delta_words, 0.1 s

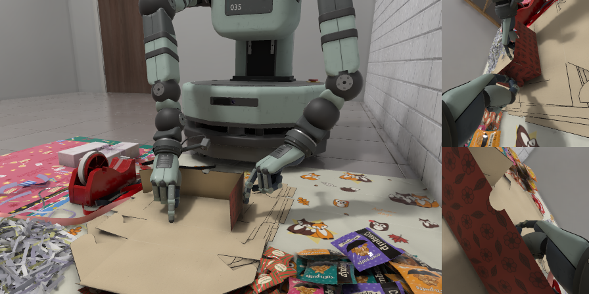R -109 299 599, 0 100 -5, -3 -5 -100, 0, tips 28 66 80, 24 94 101, 5 34 54, -8 32 49. L 97 266 572, -5 99 -10, 95 8 31, 0, tips 27 -65 79, 22 -85 104, 4 -34 54, -8 -31 49. Camera 307, 0 26 97, 100 0 0

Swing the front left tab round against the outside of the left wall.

R right 2 down 8 away 6 tipaway 2t500499501i502490503m500500500r500500500 L left 4 down 1 away 1 tipaway 0t500500500i504486495m500500500r500500500
